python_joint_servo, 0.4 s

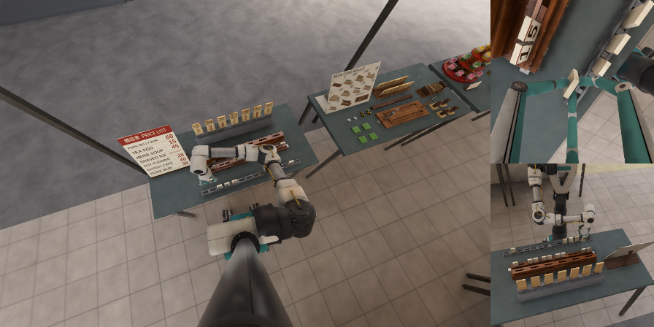R joints 60 4 -80 93 -120 98 76, 360 161 103, 0 0 -100, -99 -13 0, 14, tips 0 -12 200, 12 7 200, -12 7 200. Torso joints 480. Base. Camera 33 -12 1159, 35 -7 -93, -20 -98 0
arm.servo_j([1.046, 0.067, -1.394, 1.619, -2.100, 1.713, 1.331])
arm.gripper.move(0.014)
arm.move_thumb(0.000, -0.012, 0.200)
arm.move_index(0.012, 0.007, 0.200)
arm.move_middle(-0.012, 0.007, 0.200)
torso.move(0.480)
base.move(0.000, 0.000, 0.000)

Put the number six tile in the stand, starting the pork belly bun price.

arm.servo_j([1.059, 0.383, -1.353, 1.799, -2.036, 1.682, 1.202])
arm.gripper.move(0.000)
arm.move_thumb(0.000, -0.006, 0.198)
arm.move_index(0.010, 0.003, 0.199)
arm.move_middle(-0.009, 0.003, 0.198)
